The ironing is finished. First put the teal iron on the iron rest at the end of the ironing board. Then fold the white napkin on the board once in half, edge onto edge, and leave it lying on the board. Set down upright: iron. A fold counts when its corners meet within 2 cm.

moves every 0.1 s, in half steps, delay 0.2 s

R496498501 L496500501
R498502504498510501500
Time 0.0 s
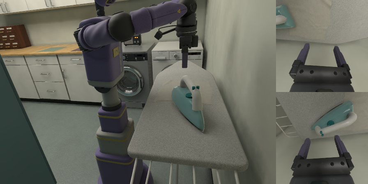C525 R538550402500600500525500597068e484511385 L563544489500600500525500597068e519505525

R503508510497524502500 L496498501
R506512513496534501500
R507512512496536501500
R507512512496536501500
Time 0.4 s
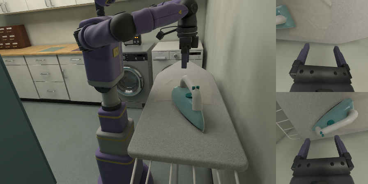C525 R539551404499600498540502592068e486511386 L563544489500600500525500597068e519505525

R506514513496536501500
R506514513496536501500
R506512513494536499497
R506510513494536499500
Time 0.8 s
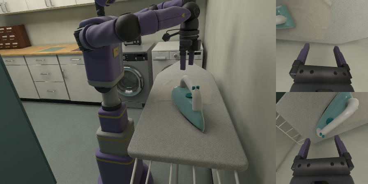C525 R541555407496600495564506577068e490512390 L563544489500600500525500597068e519505525

R506512513494536499500
R506512513494536499500
R506512513494536499500
R507512512494536499500
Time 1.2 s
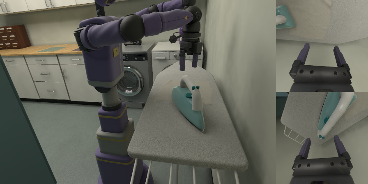C525 R544557410495600492583509556065e493513394 L563544489500600500525500597068e519505525

R506512511493536498496e517500528
R504512512493536498500
R504512512493536498493
R506512513493536498500
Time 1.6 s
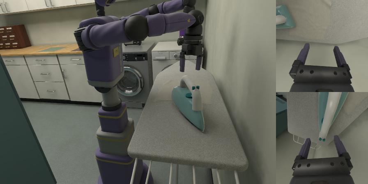C525 R546560412492599489595511530061e496514398 L563544489500600500525500597068e519505525

R506512513493534498500
R502508509494524499500
R497502502497512500500
R494500499
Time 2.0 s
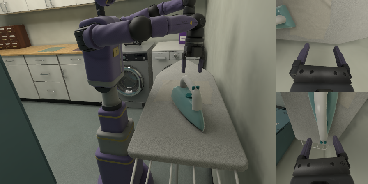C525 R548563415490598486599511506058e499515404 L563544489500600500525500597068e519505525

hold
hold
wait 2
R490498497
hold
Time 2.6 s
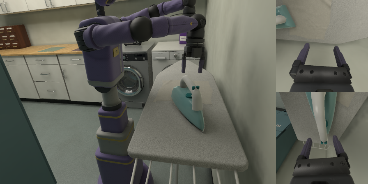C525 R548563415490598486599511504058e499515404 L563544489500600500525500597068e519505525

R492498499
hold
hold
R494502499
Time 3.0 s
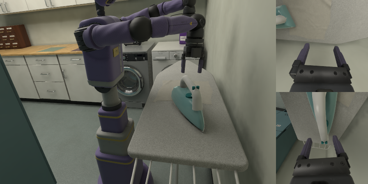C525 R547563415490598486599511504058e498515403 L563544489500600500525500597068e519505525

R495524497502498499500
R494546492
R494556489
R494556489499498498500
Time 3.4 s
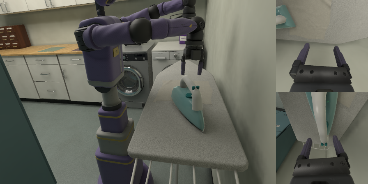C525 R547568414490599486599510505058e498518402 L563544489500600500525500597068e519505525

R491548492
R491534495500500500500
R493518498
hold
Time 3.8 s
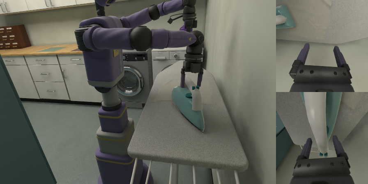C525 R547579412491599486599510506058e498524401 L563544489500600500525500597068e519505525

hold
R494498499500500500460
R494498499500500500460
R494498499500500500460
hold
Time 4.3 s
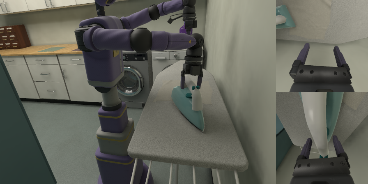C525 R547580412490598486599511506058e498524401 L563544489500600500525500597068e519505525

R494498499500500500460
R496498501500500500471
R496496501
R494484499
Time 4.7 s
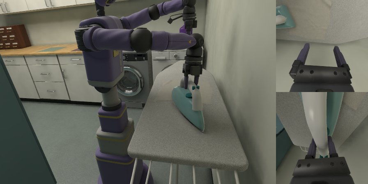C525 R547580412490598486599511506029e498524401 L563544489500600500525500597068e519505525

R494470499
R496458501
R494456502
R494462502
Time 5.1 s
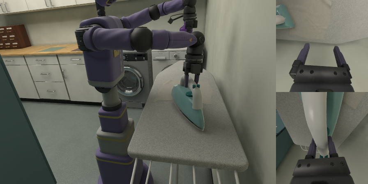C525 R547576412490598486599511506030e498522401 L563544489500600500525500597068e519505525

R496478501500500497500e505490509
R496490501e505494509
Re506500511
hold
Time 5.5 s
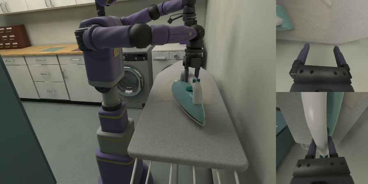C525 R547572412491599486599510506030e497520400 L563544489500600500525500597068e519505525

hold
R482490474500488500500
R472490445500476500500
R466490428502470499500
R464490422502466499500e460494450
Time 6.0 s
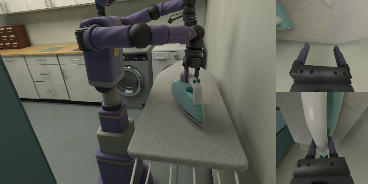C525 R545572409492599486599510513030e494520394 L563544489500600500525500597068e519505525

R461490421501466502500e464494457
R462490423501468502500e459498461
R465490423502466499500e459500464
R465490423500466500500e461500470
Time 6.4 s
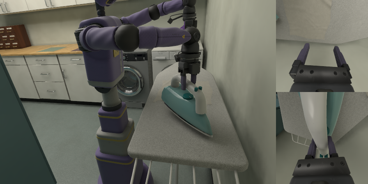C525 R538572391496599486592509539030e483519382 L563544488500600500525500597068e519505525

R465490423500468500500e465498474
R466490425499468498500
R465488426497466500500
R465488426498466501500
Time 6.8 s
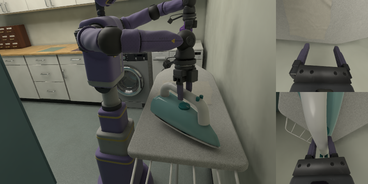C525 R531572373501599487578508562030e472519375 L563544488500600500525500597068e519505525

R465490426500466500500
R466490425499466498500
R466490425497468500500
R465490426494468499500
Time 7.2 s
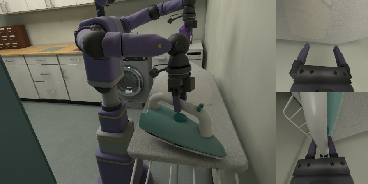C525 R523572356505599487557508582030e464520371 L563544488500600500525500597068e519505525

R465490426496466498500
R466494428497468500500
R474512444497476500500
R482530464497484500500
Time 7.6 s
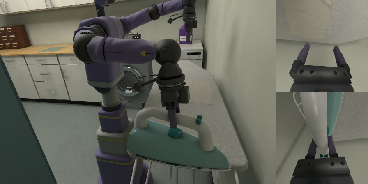C525 R516572338509599487533509594030e460521370 L563544488500600500525500597068e519505525

R489536486
R494534502
R496526508
R496514508498500501500
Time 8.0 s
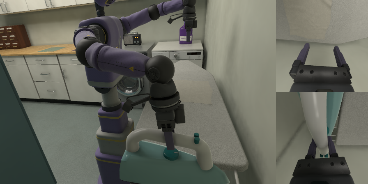C525 R513580331511599487523510597030e462525371 L563544488500600500525500597068e519505525

R496502508
R498496507
hold
hold
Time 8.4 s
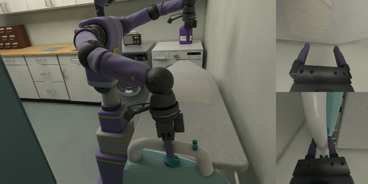C525 R513584331511598486523511597029e463527371 L563544489500600500525500597068e519505525

R497498505500500500529
hold
hold
hold
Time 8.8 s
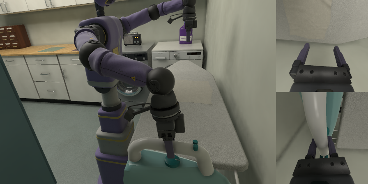C525 R513584331511598486523511597029e464527371 L563544489500600500525500597068e519505525

hold
hold
hold
hold
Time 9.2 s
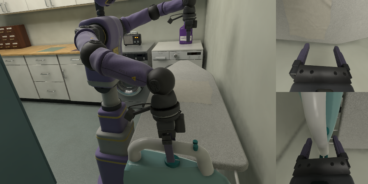C525 R513585331511599487523511597058e464527371 L563544488500600500525500597068e520505525

R497498505
hold
R497496510
R499496511
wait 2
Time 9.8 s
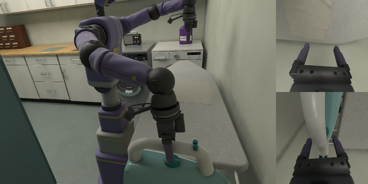C525 R514585332511599487523511597058e463527371 L563544488500600500525500597068e520505525

R495470509e497480500 L488516507500514500500
R491440515 L479532512500530500496
R488428527500496500500 L475538517499536498500
R490432539500488503500 L475538517500536500494
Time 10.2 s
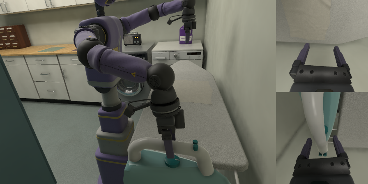C525 R513578333511599487523511597058e460523370 L561548489500600500536500593068e519507528

R495456558499478506500 L477536513500534500500
R499482577501468507500 L479538512498534501500
R500494584501462507500 L477538513498536501500
R500498587501462507500 L476538514500536500497
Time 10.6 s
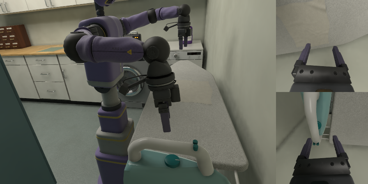C525 R512569344510599488507512599058e454520369 L556556492500600500560500580062e517511534

R500500587501464507500 L476536514500534500500
R501504586502462506500 L477536513500534500500
R501510586502462506500 L477538513500536500500
R500514584502462506497 L477536513500536500496
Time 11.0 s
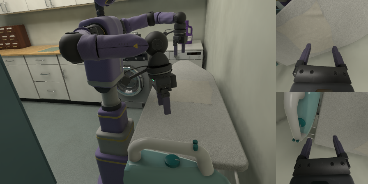C525 R513569362508599490478512597058e452520368 L551565494500600500579500561059e515516538

R500518584502462506500e525498503 L477536513500534500500e494510512
R501522586501462504496e535498506 L476538514500534500500e494510512
R501526586501462504500e537502509 L477538513500534500500e493512511
R500528584502462506500 L477536513500534500496
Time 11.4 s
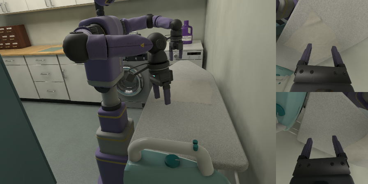C525 R513573380507599492452510587054e456520369 L547574497500600500593500538055e513518542

R500528584502462506500 L477536513500536500500
R501530586504462505497 L477538513500536500500
R500530584504462505500 L477538513500534500500
R500528584502462503500 L477536513500534500497
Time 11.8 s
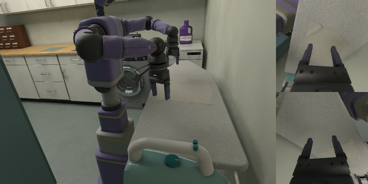C525 R514578396505600494431508572051e462521371 L543581499500600500599500515051e511521544

R500528584502464503500 L476536511500536500500
R500528584504464505497e563508537 L476536511500536500500
R500528581502462503500e562508543 L477536510500534500500
R500528581502462503500e556518545 L479534509500530500500
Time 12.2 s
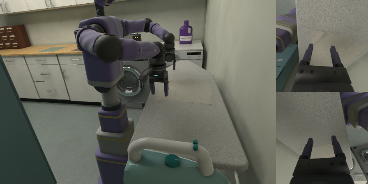C525 R515586416502600496412504548048e477524378 L538591502500600500599500484048e509525547

R499528582504462502500 L485520507500518500500
R499528580504464502500 L492504503500506500497
R500526574504466502500 L497498500500502500497
R500522564504470502497 L498498497500500500497
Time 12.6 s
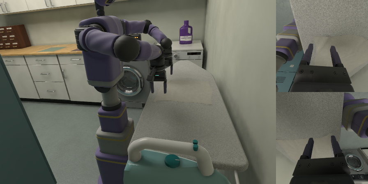C525 R515592434501600498402501521048e489528388 L535596504500600500595500469048e508526548

R499512537503482500500
hold
hold
hold
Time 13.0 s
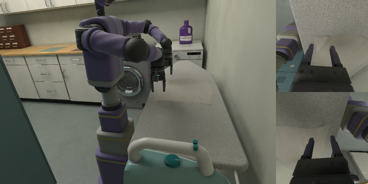C525 R516595443500600500400500506045e493531394 L535596504500600500595500469045e508526548

L497498500
hold
R497500500
hold
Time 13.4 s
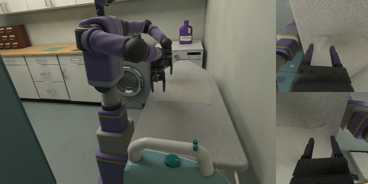C525 R516595443500600500400500507045e493531394 L535596504500600500595500469045e508526548

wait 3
R498498497
R498500494 L496498498
R498500494
L496496498
R498498497
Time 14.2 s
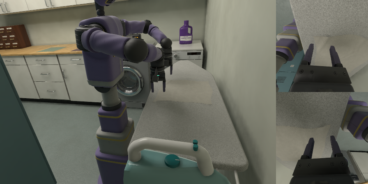C525 R516595443500600500400500507045e493531394 L535596504500600500595500469045e508526548

hold
R496500498500500500491 L496500498500500500491
R499518498498498501500 L497520500499498498500
R502542496498496501489 L499542498500496497489
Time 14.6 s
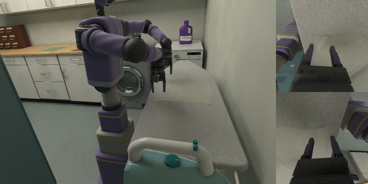C525 R516595442500600500400500507045e493531394 L535595504500600500595500469045e508526548

R503546495500496500500 L500544500502496499500
R502538496 L499536498
R498530497 L496530498
R496524498 L496524498
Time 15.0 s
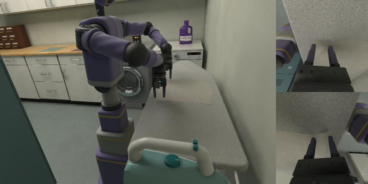C525 R517605442499600500400499504034e493536396 L535605504500600500596500472034e509530546

R496514498 L497514500
R496506498500498500490 L497506500500500500490
R497506500500498500490 L497504500500500500490
R497504500500500500490 L497504500500500500490
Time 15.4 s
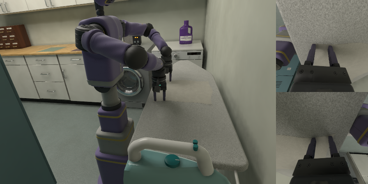C525 R517607442500600500400500504034e493538396 L535607504500600500596500472034e510531545

R497504500500500500490 L497504500500500500490
R497504500500500500490 L500504500500500500490
R499504498500500500492 L500504500500500500490
R499504498500500500492 L497504500500498500493
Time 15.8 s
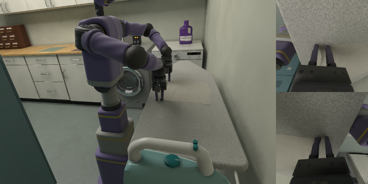C525 R517607442500600500400500504015e493538396 L535607504500600500596500472015e510531545

L497504500500498500494
hold
hold
hold
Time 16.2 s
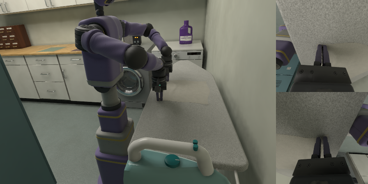C525 R517607442500600500400500503007e493538396 L535607504500600500596500472002e510531545

R497478500 L497478500
R497450500e505468493 L498448501
R497422500500500500495e505452491 L497420502
R494404499e502444486 L494404502
R494396499 L493396501e490462513
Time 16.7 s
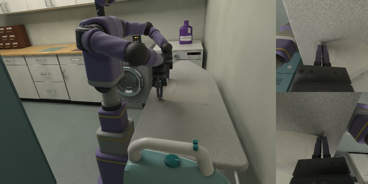C525 R517598442500600500400500504004e493532394 L536598504500600500596500472002e508528548

R497400500 L496398501e493462508
R497438500 L497436500
R497480500
hold
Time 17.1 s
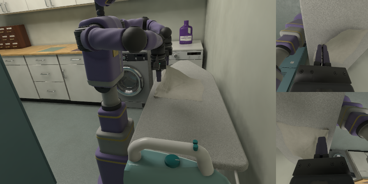C525 R517579442500600500400500503000e493521392 L535579504500600500596500472002e505521551

hold
hold
hold
hold
hold
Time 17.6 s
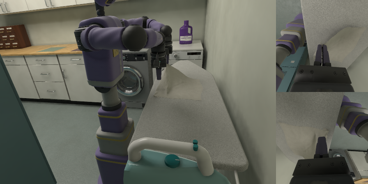C525 R517578442500600500400500503000e493521393 L535579504500600500596500472002e505521551

R497502500500502500510
R492518509500508500509
R488538520500514500516
R485550527502520499500
R482554529502522499512
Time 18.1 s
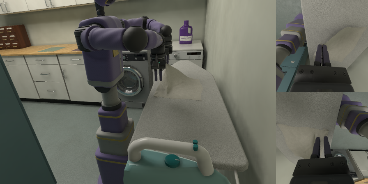C525 R516583444500600500400500509013e494523394 L535579504500600500596500472002e505521551

R482554529500522500500
R482554529500522500508
R484552528502520499500
R486544524500518497500
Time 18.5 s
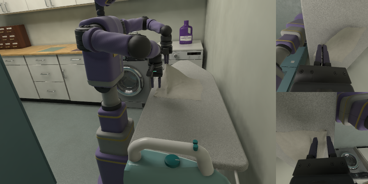C525 R513595451499600500403499526033e496532400 L535579504500600500596500472002e505521551

R490524513
R494506502500504500500
hold
hold
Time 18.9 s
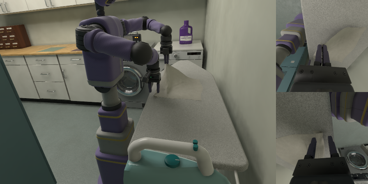C525 R511602455500600500406500534033e497536403 L535579504500600500596500472002e505521551

R503512498502498499488
R506526498
R503526498
R499520498
